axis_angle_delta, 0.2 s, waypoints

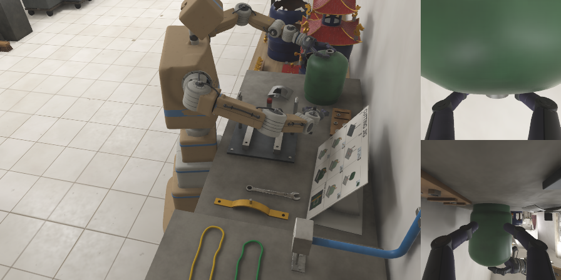R 585 -11 72, 38 85 -37, -91 41 0, 44, tips 0 -31 146, 0 30 146. L 675 194 259, 75 -63 -21, 65 76 0, 56, tips 0 40 146, 0 -33 146. Base. Camera 101 -1339 1066, -2 76 -65, 100 -2 -6

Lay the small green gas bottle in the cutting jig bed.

right position: 0.0 0.0 0.0; rotation: 0.99 0.11 0.08 0.1; gripper: 4.4; thumb: 0.0 0.0 -0.1; index: 0.0 0.0 0.0
left position: 0.0 0.0 0.0; gripper: 5.5; thumb: 0.0 -0.3 0.1; index: 0.0 -0.2 0.0
base: 0.0 0.0 0.0
